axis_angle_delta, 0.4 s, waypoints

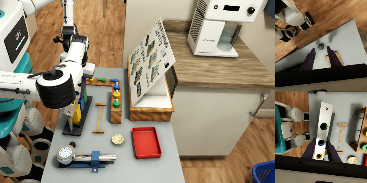R 336 -15 960, -12 3 -99, 98 -14 -13, 39. L 285 218 876, 0 0 -100, 37 93 0, 45. Base. Camera 481 -769 1638, 13 75 -65, 99 -8 10

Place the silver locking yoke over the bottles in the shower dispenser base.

right position: 0.0 0.0 -0.2; rotation: -0.13 -0.99 0.03 6.5; gripper: 3.0
left position: 0.0 0.0 0.0; rotation: -0.42 0.37 -0.83 0.1
base: 0.0 0.0 0.0
